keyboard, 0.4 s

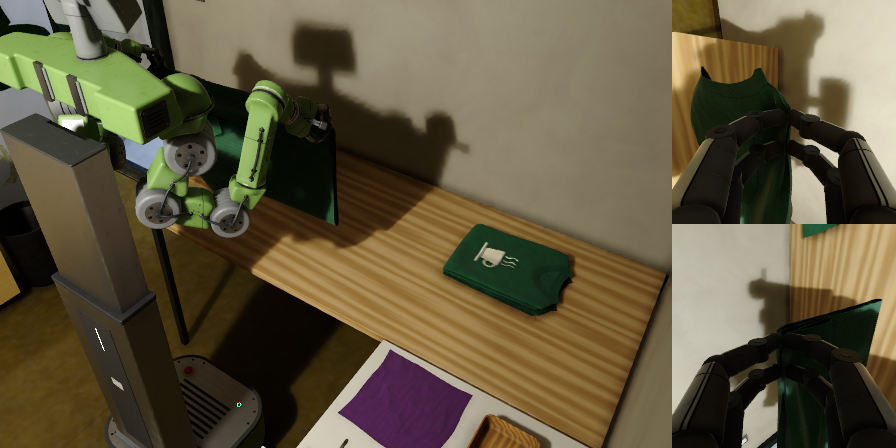R -38 766 1326, 45 61 65, -35 79 -50, 0, tips 18 -9 145, 18 6 143, -18 7 144, -18 -9 145. L -546 764 1675, 45 61 65, 35 -79 50, 0, tips 18 9 144, 18 -7 143, -18 -7 144, -18 9 144. Base. Camera 1305, 0 64 77, 100 0 0

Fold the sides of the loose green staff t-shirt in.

-
